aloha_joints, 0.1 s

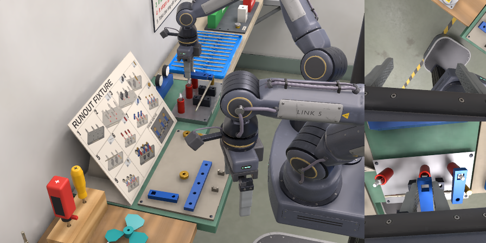R joints 25 38 25 86 -39 64 15, 518 -307 924, -1 0 -100, -2 -100 0, 23. L joints -23 -31 -33 110 -36 93 16, 210 414 1110, 0 0 -100, 42 -91 0, 110. Torso joints 516. Base. Camera 102 1078 1775, 25 -76 -59, -96 -28 -4
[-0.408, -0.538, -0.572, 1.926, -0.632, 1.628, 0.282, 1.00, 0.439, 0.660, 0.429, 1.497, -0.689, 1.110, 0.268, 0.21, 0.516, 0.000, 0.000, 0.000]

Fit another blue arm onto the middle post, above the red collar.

[-0.408, -0.538, -0.572, 1.926, -0.632, 1.628, 0.282, 1.00, 0.441, 0.663, 0.426, 1.503, -0.691, 1.100, 0.270, 0.00, 0.516, 0.000, 0.000, 0.000]
